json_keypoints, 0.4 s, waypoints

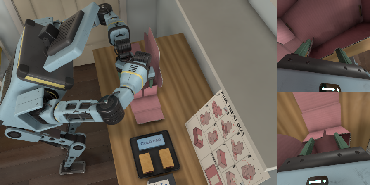R 560 -98 93, 0 -2 -100, -100 -10 0, 67. L 479 43 59, -1 0 -100, -63 -78 0, 84. Base. Camera 446 -1000 1271, 6 59 -80, 99 -13 -3
{"right": {"points": [559.6, -96.3, 212.8, 603.3, -93.9, 93.0, 517.0, -102.5, 92.7]}, "left": {"points": [480.3, 42.4, 179.1, 446.4, 2.5, 59.2, 511.9, 83.4, 59.0]}, "base": [0.0, 0.0, 0.000]}

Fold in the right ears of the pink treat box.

{"right": {"points": [563.1, -96.2, 201.8, 602.4, -94.4, 81.1, 520.2, -102.6, 82.5]}, "left": {"points": [486.0, 88.3, 232.9, 471.1, 62.1, 113.1, 499.8, 113.1, 112.7]}, "base": [-0.1, -0.2, 0.000]}
